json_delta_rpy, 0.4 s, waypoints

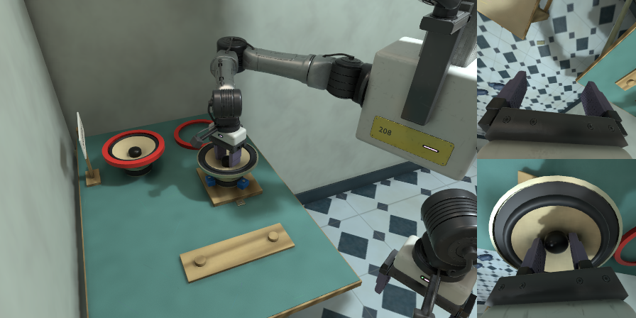R 407 -369 94, 0 0 -100, 5 -100 0, 43. L 554 197 182, 0 0 -100, 0 -100 0, 94. Camera 966 202 688, -58 -55 -60, -69 72 0

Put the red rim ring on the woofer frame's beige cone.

{"right": {"position": {"x": 8.8, "y": -19.1, "z": 37.2}, "rotation": {"roll": 0.0, "pitch": 0.1, "yaw": 6.4}, "grip": 0.34}, "left": {"position": {"x": 0.1, "y": -0.2, "z": -0.1}}}
